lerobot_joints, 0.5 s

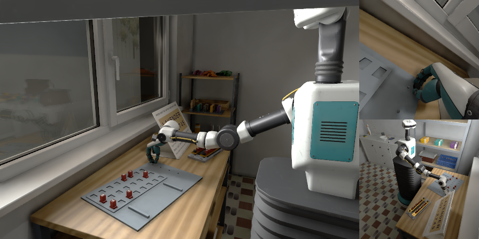R joints 58 -2 37 -11 -55 16, 724 -230 23, -1 0 -100, 98 -20 -1, 13, tips 15 32 124, 24 59 125, 6 61 125, -10 40 64, -21 40 57. Torso joints 287. Base. Camera 134 749 544, 40 -88 -25, -91 -41 2
{"j1.pos": 57.5, "j2.pos": -2.0, "j3.pos": 37.3, "j4.pos": -10.9, "j5.pos": -54.5, "j6.pos": 16.2, "grip.pos": 14, "thumb_x.pos": 14.9, "thumb_y.pos": 31.8, "thumb_z.pos": 124.4, "index_x.pos": 24.1, "index_y.pos": 59.3, "index_z.pos": 125.5, "middle_x.pos": 5.8, "middle_y.pos": 60.6, "middle_z.pos": 125.3, "ring_x.pos": -9.5, "ring_y.pos": 40.0, "ring_z.pos": 63.5, "little_x.pos": -21.0, "little_y.pos": 39.6, "little_z.pos": 57.1, "t1.pos": 287.2, "forward.pos": 0.0, "left.pos": 0.0, "turn_left.pos": 0.0}

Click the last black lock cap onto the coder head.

{"j1.pos": 53.7, "j2.pos": -1.8, "j3.pos": 54.5, "j4.pos": -10.4, "j5.pos": -68.0, "j6.pos": 15.0, "grip.pos": 0, "thumb_x.pos": 15.8, "thumb_y.pos": 38.0, "thumb_z.pos": 122.6, "index_x.pos": 23.1, "index_y.pos": 55.3, "index_z.pos": 124.5, "middle_x.pos": 5.7, "middle_y.pos": 57.5, "middle_z.pos": 124.3, "ring_x.pos": -9.5, "ring_y.pos": 41.0, "ring_z.pos": 59.8, "little_x.pos": -20.9, "little_y.pos": 39.7, "little_z.pos": 54.3, "t1.pos": 287.3, "forward.pos": -0.1, "left.pos": 0.0, "turn_left.pos": 0.0}
